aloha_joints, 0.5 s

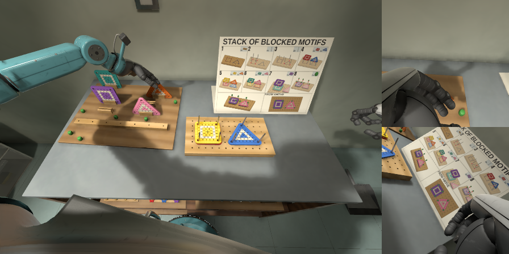R joints 79 71 -76 70 123 -56 -60, 556 -452 121, 8 9 -99, 71 69 12, 9, tips 18 30 107, 18 64 107, 7 43 74. L joints 78 63 -74 93 89 -50 74, 580 266 142, -3 -76 -65, -82 -36 45, 22, tips 15 -28 124, 24 -65 125, 7 -65 125. Torso joints 258. Base. Head 14 55. Camera 158 17 522, 56 14 -82, 24 -97 0
[1.367, 1.096, -1.292, 1.627, 1.545, -0.879, 1.283, 0.23, 0.015, -0.028, 0.124, 0.024, -0.065, 0.125, 0.007, -0.065, 0.125, 1.380, 1.233, -1.318, 1.213, 2.147, -0.970, -1.046, 0.10, 0.018, 0.030, 0.107, 0.018, 0.064, 0.107, 0.007, 0.043, 0.074, 0.258, 0.000, 0.000, 0.000, 0.244, 0.960]

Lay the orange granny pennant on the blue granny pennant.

[1.287, 1.115, -1.186, 1.441, 1.700, -0.706, 0.684, 0.23, 0.015, -0.028, 0.124, 0.024, -0.065, 0.125, 0.007, -0.065, 0.125, 1.380, 1.232, -1.318, 1.213, 2.147, -0.970, -1.046, 0.10, 0.018, 0.029, 0.107, 0.018, 0.064, 0.107, 0.007, 0.044, 0.073, 0.258, 0.000, 0.000, 0.000, 0.243, 0.960]
